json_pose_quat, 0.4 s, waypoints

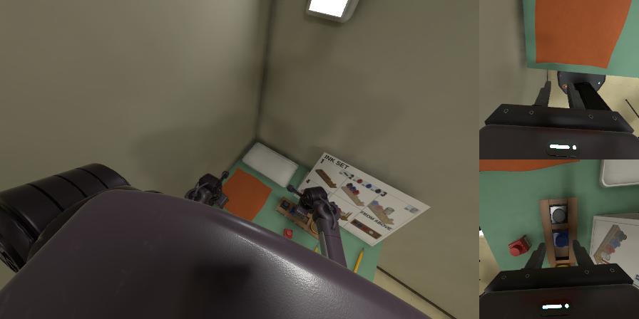R 413 -145 86, 0 0 -100, 98 -19 0, 54. L 270 214 141, 0 0 -100, -20 -98 0, 32. Base. Camera 116 29 880, 47 22 -85, 42 -91 0
{"right": {"position": [0.413, -0.145, 0.086], "rotation": [0.001, -0.771, -0.637, 0.000], "gripper": 0.054}, "left": {"position": [0.270, 0.214, 0.141], "rotation": [0.002, 0.995, -0.099, -0.001], "gripper": 0.032}, "base": [0.000, 0.000, 0.000]}

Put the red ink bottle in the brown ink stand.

{"right": {"position": [0.337, -0.144, 0.090], "rotation": [-0.002, -0.691, -0.723, 0.000], "gripper": 0.059}, "left": {"rotation": [-0.001, 0.995, -0.096, 0.001]}, "base": [-0.001, 0.000, -0.001]}
